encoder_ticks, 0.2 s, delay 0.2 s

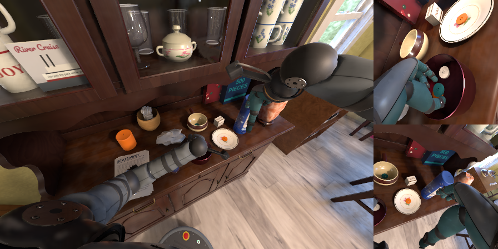R joints 108 33 -85 105 -107 89 -108, 478 -64 287, 0 0 -100, 100 0 0, 96, tips 15 -12 123, 21 106 124, 4 106 125, -13 107 122, -28 104 102. L joints 28 18 -45 106 -1 -96 45, 460 97 19, -2 18 -98, -100 -9 0, 21, tips 15 -21 124, 15 -73 125, 7 -43 74, -10 -41 66, -21 -39 60. Torso joints 747. Camera 131 26 559, 65 23 -72, 33 -94 0
3280,2423,1078,3246,835,3058,817,96,15,-12,123,21,106,124,4,106,125,-13,107,122,-28,104,102,2371,2249,1536,3257,2032,957,2556,21,15,-21,124,15,-73,125,7,-43,74,-10,-41,66,-21,-39,60,747

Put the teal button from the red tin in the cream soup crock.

3280,2422,1078,3245,835,3058,816,96,15,-12,123,21,106,124,4,106,125,-13,107,122,-28,104,102,2369,2250,1537,3257,2033,961,2557,0,15,-30,125,15,-66,125,7,-43,74,-10,-41,67,-21,-39,60,747
